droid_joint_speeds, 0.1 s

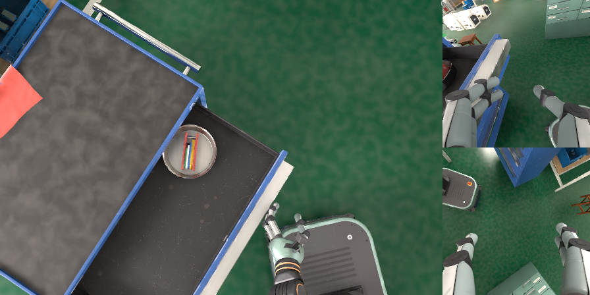R joints 51 11 67 30 -111 -16, 653 -253 1162, 12 34 -93, 92 30 23, 126, tips 0 -75 146, 12 74 147, -12 74 147. L joints -45 6 115 37 -22 27, 332 200 912, 75 -24 -61, -50 -81 -31, 54, tips 0 38 145, 12 -36 146, -12 -30 146. Torso joints 886. Camera 402 355 2117, 12 -2 -99, -22 -98 -1

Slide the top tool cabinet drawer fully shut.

[-0.01, 0.01, 0.02, 0.01, 0.00, 0.00, 0.00, 0.000, 0.000, 0.000, 0.000, 0.000, 0.000, 0.000, 0.000, 0.000, 0.33, 0.35, -0.23, -0.21, 0.12, 0.73, 0.54, 0.000, 0.000, 0.000, 0.000, 0.000, 0.000, 0.000, -0.013, 0.002, 0.000]
